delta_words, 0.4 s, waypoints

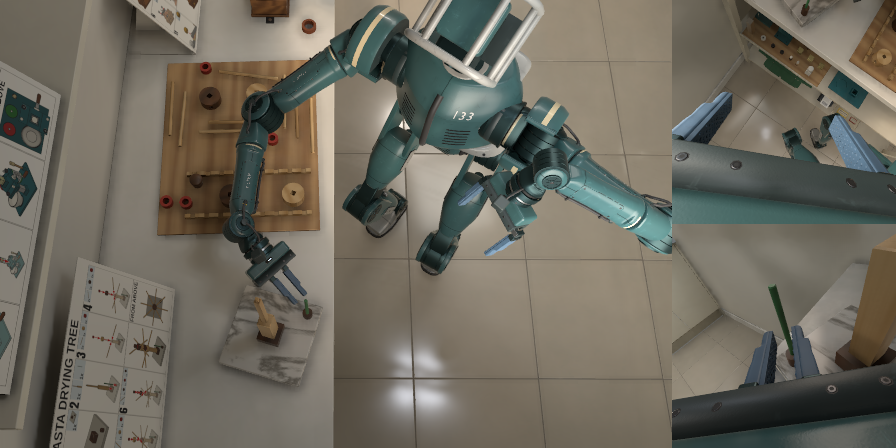R -77 1496 389, 65 34 -68, -72 0 -69, 18. L 304 1277 482, -49 85 -22, -39 1 92, 110. Base. Camera 1614, 1 94 35, 100 -1 0

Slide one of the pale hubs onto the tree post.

R left 40 up 23 away 102 tipaway 1 ccw 4 tipleft 2 open 43 L right 0 B500500500
